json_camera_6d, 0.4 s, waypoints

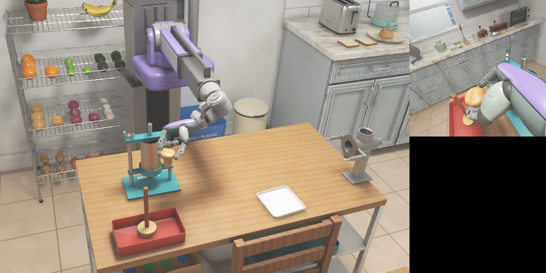R -115 52 1362, -27 91 -31, -95 -20 23, 19, tips 15 18 122, 14 72 123, 7 31 73, -8 28 66, -17 31 57. Base. Camera 1039, 5 -83 -55
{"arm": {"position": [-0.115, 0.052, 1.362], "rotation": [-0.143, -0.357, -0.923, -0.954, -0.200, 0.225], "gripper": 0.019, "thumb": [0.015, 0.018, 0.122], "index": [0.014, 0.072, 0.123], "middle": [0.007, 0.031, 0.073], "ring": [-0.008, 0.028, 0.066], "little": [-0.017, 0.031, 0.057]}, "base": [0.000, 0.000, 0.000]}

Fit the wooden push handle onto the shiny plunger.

{"arm": {"position": [-0.163, -0.061, 1.389], "rotation": [-0.210, -0.380, -0.901, -0.911, -0.259, 0.322], "gripper": 0.005, "thumb": [0.017, 0.038, 0.117], "index": [0.017, 0.051, 0.119], "middle": [0.007, 0.033, 0.070], "ring": [-0.008, 0.029, 0.064], "little": [-0.016, 0.031, 0.057]}, "base": [0.001, 0.000, 0.000]}
